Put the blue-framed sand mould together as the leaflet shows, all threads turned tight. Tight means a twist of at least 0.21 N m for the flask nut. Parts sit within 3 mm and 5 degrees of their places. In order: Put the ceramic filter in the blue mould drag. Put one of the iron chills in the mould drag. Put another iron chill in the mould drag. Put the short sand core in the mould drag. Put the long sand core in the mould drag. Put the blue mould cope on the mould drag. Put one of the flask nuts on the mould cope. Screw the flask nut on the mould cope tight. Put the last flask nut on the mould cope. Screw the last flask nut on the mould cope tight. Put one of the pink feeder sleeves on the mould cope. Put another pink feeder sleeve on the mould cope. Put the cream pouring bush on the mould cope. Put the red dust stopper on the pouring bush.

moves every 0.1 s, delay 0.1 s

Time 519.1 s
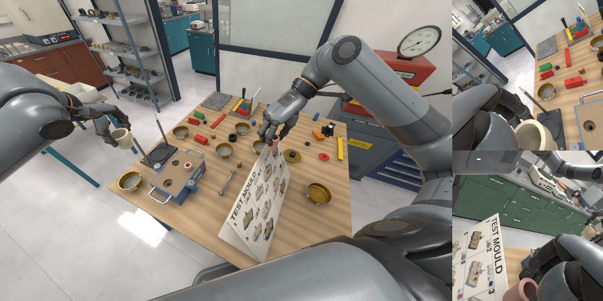C549 R538580333500600500409500459026t517526624i525568625m506569625r486543556e613563290 L418580337500600500498500400050t517487624i526422625m506421625r486457556e374565236 E486549

Li501507500m499507499 B500500558
Lt500486498i501507499m499507499 B500500547
R502500499 B500500535
L502499500i501507499m499508499 B500500521
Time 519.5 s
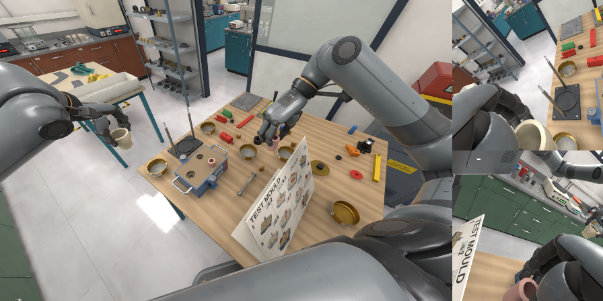C549 R538580333500600500409500459026t517526624i525568625m506569625r486543556e615563288 L418580337500600500498500400050t517487623i526422625m506421625r486457556e375565238 E486549

R502500500 L502500501 B500500508
R502500500 L503500501
L502499501
R501500500
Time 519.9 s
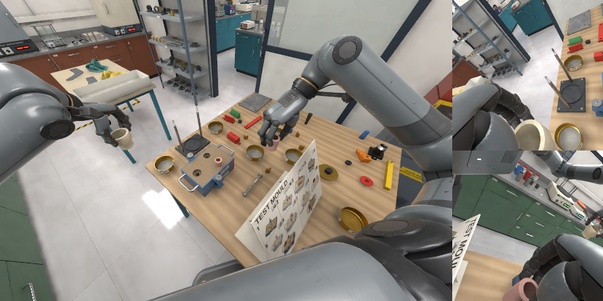C549 R538580333500600500409500459026t517526624i525568625m506569625r486543556e615563286 L419580337500600500498500400050t516488623i526422625m506421625r486457556e375565240 E486549

hold
hold
hold
R500494500e500495500 L500494500e500495500
